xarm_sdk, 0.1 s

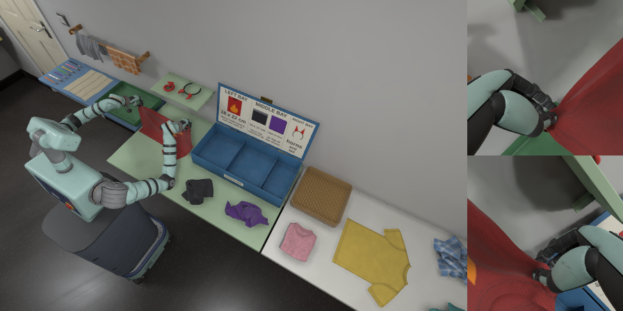R 636 -184 198, 25 0 -97, 97 -1 25, 0, tips 12 36 103, 20 46 104, 2 47 105. L 637 188 198, 25 1 -97, -97 0 -25, 0, tips 13 -37 102, 18 -49 105, 2 -46 104. Base. Camera -81 -924 1385, 48 28 -83, 51 -86 1
right.set_servo_cartesian([635.9, -183.6, 197.9, 165.5, 0.0, 89.7])
right.set_gripper_position(0)
right.move_thumb(12.5, 35.6, 102.8)
right.move_index(19.8, 45.9, 104.3)
right.move_middle(2.1, 47.3, 104.6)
left.set_servo_cartesian([636.6, 188.3, 197.6, -165.7, 0.3, -89.7])
left.set_gripper_position(0)
left.move_thumb(13.4, -37.4, 102.0)
left.move_index(18.2, -49.1, 105.5)
left.move_middle(2.3, -45.7, 103.5)
base.move(0.0, 0.0, 0.0)

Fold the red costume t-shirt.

right.set_servo_cartesian([635.6, -183.7, 197.9, 165.5, 0.0, 89.7])
right.move_thumb(16.7, 61.5, 88.2)
right.move_index(16.3, 29.2, 96.2)
right.move_middle(3.8, 38.0, 100.0)
left.set_servo_cartesian([636.4, 188.8, 197.9, -165.7, 0.3, -89.7])
left.move_thumb(16.6, -60.7, 88.9)
left.move_index(16.7, -28.5, 95.7)
left.move_middle(3.5, -38.4, 99.7)
base.move(-0.1, 0.0, 0.0)
